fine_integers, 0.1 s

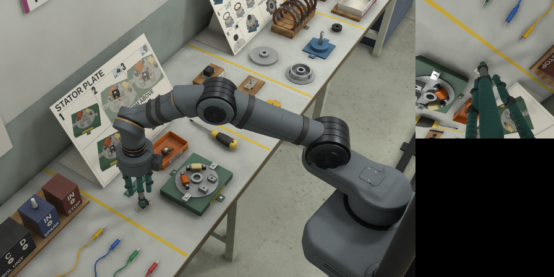R 618 279 56, 1 0 -100, 8 100 0, 44. Base. Camera -126 826 1274, 45 -51 -73, -74 -67 1
61792,27863,5598,1261,31303,68,4429,0,0,0

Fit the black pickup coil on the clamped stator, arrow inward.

61577,27803,3998,1260,31296,76,4431,-1,-2,1
